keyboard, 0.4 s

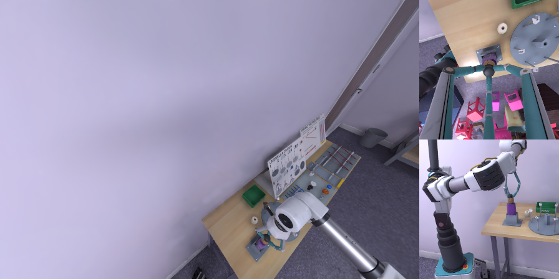R 261 772 163, 0 100 0, 99 0 -14, 22, tips 0 -17 199, 14 9 199, -15 9 199. Base. Camera 967, 0 68 73, 100 1 0

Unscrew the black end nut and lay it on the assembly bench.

> f1 q46 x15
